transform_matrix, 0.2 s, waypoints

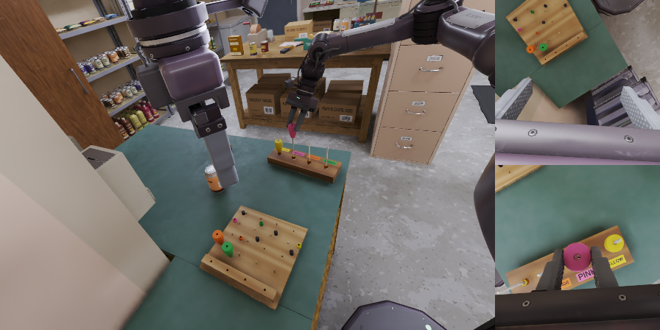R 538 -459 204, 27 42 -87, 84 -54 0, 32. L 505 86 513, 0 0 -100, -71 71 0, 110. Base. Camera 348 277 677, 38 -66 -64, -91 -37 -17
right matrix: 0.471 0.839 0.272 0.538 0.728 -0.544 0.417 -0.459 0.498 0.001 -0.867 0.204; gripper: 0.032
left matrix: -0.706 -0.708 -0.003 0.505 -0.708 0.706 -0.001 0.086 0.003 0.002 -1.000 0.513; gripper: 0.110
base: 0.000 0.000 0.000

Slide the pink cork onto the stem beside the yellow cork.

right matrix: 0.471 0.839 0.273 0.538 0.727 -0.545 0.418 -0.459 0.499 0.002 -0.866 0.199; gripper: 0.027
left matrix: -0.706 -0.708 -0.003 0.505 -0.708 0.706 -0.002 0.086 0.003 0.001 -1.000 0.513
